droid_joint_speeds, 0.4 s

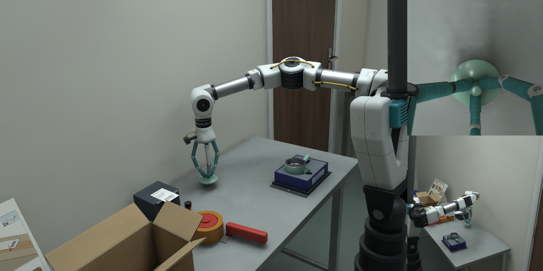R joints 105 -10 -110 50 -69 79 -90, 590 212 854, 0 0 -100, 84 -54 0, 10, tips 0 -10 199, 10 6 200, -11 6 199. Torso joints 270. Base. Camera -366 1023 1529, 71 -60 -38, -67 -74 -8

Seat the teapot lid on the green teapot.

[0.32, 0.43, 0.17, 0.76, 0.03, 0.10, 0.31, 1.00, 0.000, 0.000, 0.000, 0.000, 0.000, 0.000, 0.000, 0.000, 0.000, 0.000, 0.000, 0.000, 0.000]
